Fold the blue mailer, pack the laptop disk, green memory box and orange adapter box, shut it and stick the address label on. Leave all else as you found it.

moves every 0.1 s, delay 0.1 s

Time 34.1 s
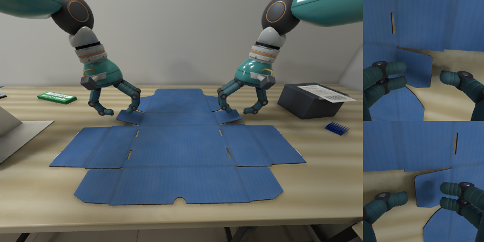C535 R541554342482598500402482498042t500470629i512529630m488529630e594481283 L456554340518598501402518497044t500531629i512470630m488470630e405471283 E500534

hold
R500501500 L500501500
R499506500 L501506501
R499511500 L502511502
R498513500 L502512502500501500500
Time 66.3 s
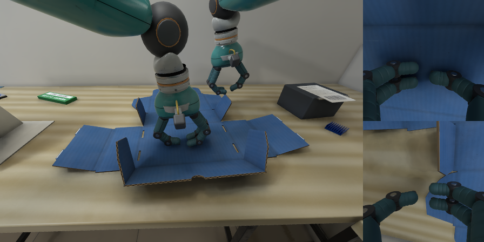C535 R538547362522598502403522492014t500484630i512515630m488515631e545478290 L501561316513599502401513496014t500516628i512485630m488485630e429474291 E500534

hold
hold
R500501500 L497515494 B500500501
R502501498500501500500 L498515493t500513510 B501499503
R504501495 L498515491498501499500 B503497506
R507501493500502500500 L499515490498502499500 B505495509
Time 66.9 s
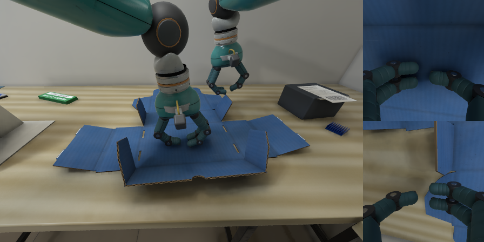C535 R539546362522597502403522493014t500484630i512515630m488515631e553477292 L502561316513599502401513496013t500516628i512485630m488485630e429474291 E500534

R508502492499503500500 L500515488498502500500 B506494512
R507502491499503500500 L500515488499503500500 B507493513
R507501490500502500500e525495500 L500515487499503499500 B507493514
R508501489500503500500 L500515488498503499500 B507493514
R507501490 L500515489 B506493513
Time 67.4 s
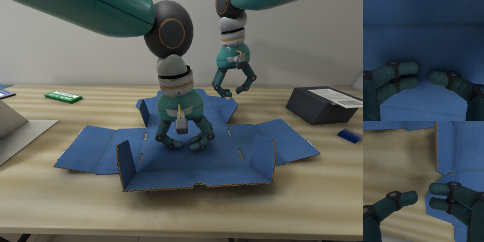C535 R543547357523597501403523497014t500484630i512515630m488515631e564476292 L503561313513599502401513501013t500515628i512485630m488485630e430474291 E500534

R505501492499502501500 L499515489498502499500 B505494511
R504501494499502501500 L499515491499502499500 B504496508
R503501496 L498515492t500514510 B503497505
hold
hold
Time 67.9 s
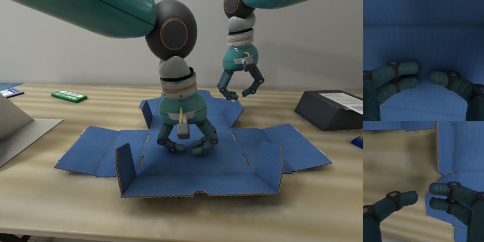C535 R545547352522597500403522501014t500484630i512515630m488515631e572475291 L504561310513599501401513504013t500516628i512485630m488485630e430474291 E500534

hold
hold
hold
R499508503500499500500 L500500501500500500500
R497515505500498500500
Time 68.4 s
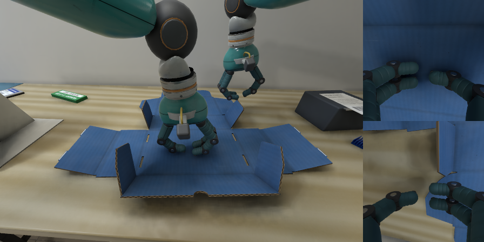C535 R545548353522598500402522500014t500484630i512515630m488515631e571476291 L505560310513599501401513504016t500518631i512485630m488485630e430474291 E500534

R497516505
R496514503500499500500 Lt500508504
R498507495500499500500 Lt500506503
R499498486501499500500 Lt500505503
R501491482502500500500 Lt500504502
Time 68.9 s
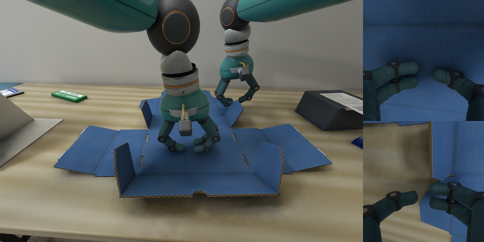C535 R544552352522597501403522498014t500484630i512515630m488515631e569478291 L505560310513599502401513504019t500521633i512485630m488485630e430473291 E500534

R501487481503500500500 Lt500503502
R500486479505500500500 Lt500502501
R499487476508500500500 Lt500501501
R499491473510500501500i500500501e531487490 Lt500500501
R500494472512500501500 Lt500500501
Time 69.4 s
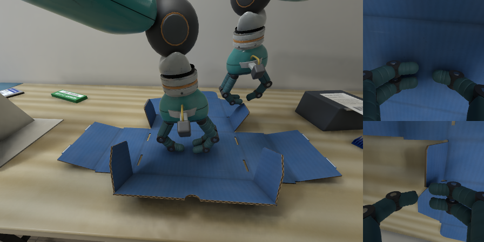C535 R544544339522596515403522501014t500484630i512515630m488515631e589471287 L504560310513599502401513504018t500520632i512485630m488485630e430474291 E500534

R499498473513500501500 Lt500499500
R500503474512500500500 Lt500498500
R500507477510500500500
R500510481508500501500 Lt500498500
R500508489
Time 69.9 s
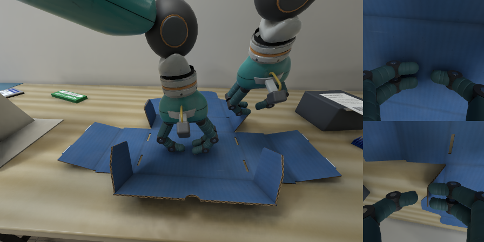C535 R545545327522591536402521506014t500484630i512515631m488515631e599471282 L504561310513599502401513504015t500518630i512485630m488485630e430474290 E500534

R500503497501500500500 Lt500498499
hold
hold
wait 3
R500501499
hold
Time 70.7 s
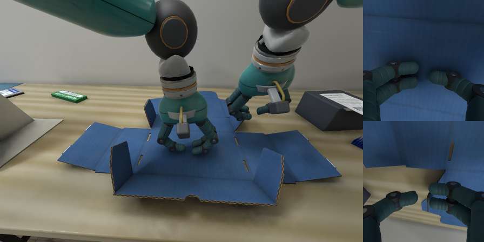C535 R544546326522590537402521506014t500484630i512515631m488515631e600471281 L504561310513599501401513504013t500516629i512485630m488485630e430474290 E500534

hold
hold
R500492500 L500504499
R500484501499500500500 L500506499
R501484504497500500500 L501508499t500501501
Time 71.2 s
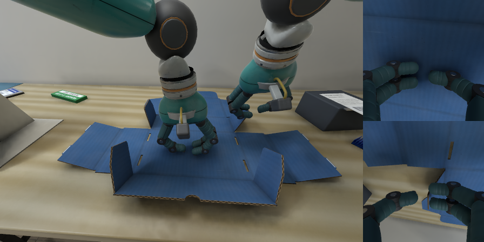C535 R544542326522590537402521506014t500484630i512515631m488515631e600469281 L504561310513599502401513504012t500515628i512485630m488485630e430475290 E500534

R502488509495501500500 L501510499
R503491518491503500500 L501511499t500502503
R504493525487503500500 L501512499
R505494529484503500500 L501513499t500503504
R505495531484503500500 Lt500503505
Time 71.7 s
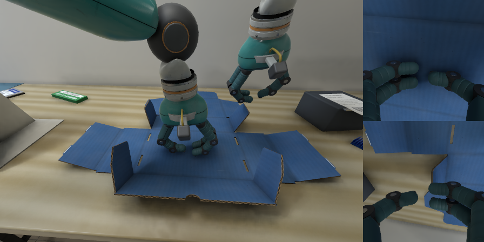C535 R546537334523595521403522506014t500484630i512515631m488515631e596467284 L504562310512599502401512504012t500515626i512485630m488485630e431475291 E500534

R505498533486503500500 Lt500503506i500499501
R505502534488503500500
R504506529493502500500 Lt500503507
R503508523
R503506514 Lt500504508m500499501
